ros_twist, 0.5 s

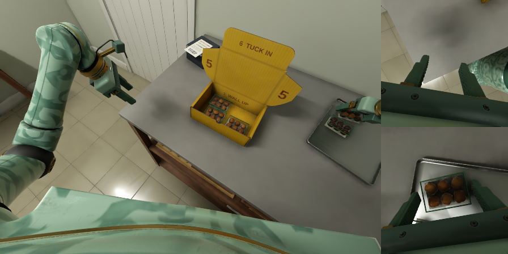R 587 -568 30, 48 -13 -87, -27 -96 -1, 92. L 481 262 126, 18 -33 -93, -88 -47 -1, 55. Base. Head 8 61. Camera 156 9 535, 48 7 -87, 14 -99 0

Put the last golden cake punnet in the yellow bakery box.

right_twist: {linear: {x: 0.000, y: 0.000, z: 0.000}, angular: {x: 0.00, y: 0.00, z: 0.00}}
right_gripper: {position: 0.088}
left_twist: {linear: {x: 0.000, y: 0.000, z: 0.000}, angular: {x: 0.00, y: 0.00, z: 0.00}}
left_gripper: {position: 0.055}
cmd_vel: {linear: {x: 0.000, y: 0.000}, angular: {z: 0.000}}
head: {pan: 0.00, tilt: 0.00}
